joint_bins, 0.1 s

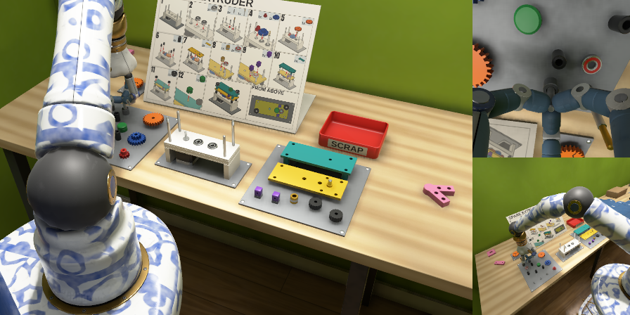R joints -19 53 10 70 -9 57 -35, 590 244 35, 1 0 -100, 41 91 1, 2, tips 0 -10 131, 8 5 132, -7 4 132. Torso joints 503. Base. Camera -343 -363 694, 75 25 -62, 31 -95 -1

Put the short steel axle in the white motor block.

129 124 128 128 128 132 127 7 128 128 128 128 128 128 128 128 128 128 128 128 128
